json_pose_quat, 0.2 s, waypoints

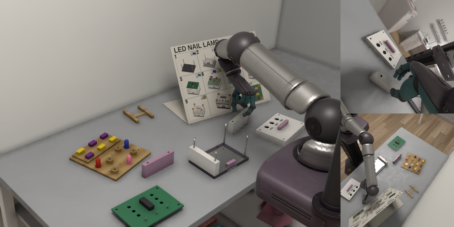R 522 -271 74, -5 26 -96, -98 -18 0, 30, tips 15 24 125, 24 69 125, 6 70 125, -10 40 66, -21 39 59. Base. Camera -356 961 891, 62 -61 -49, -69 -73 3
{"arm": {"position": [0.522, -0.271, 0.074], "rotation": [0.086, -0.762, 0.634, 0.102], "gripper": 0.030, "thumb": [0.015, 0.024, 0.125], "index": [0.024, 0.069, 0.125], "middle": [0.006, 0.070, 0.125], "ring": [-0.010, 0.040, 0.066], "little": [-0.021, 0.039, 0.059]}, "base": [0.000, 0.000, 0.000]}

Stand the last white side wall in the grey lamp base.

{"arm": {"position": [0.523, -0.269, 0.048], "rotation": [0.084, -0.766, 0.630, 0.100], "ring": [-0.010, 0.040, 0.065]}}
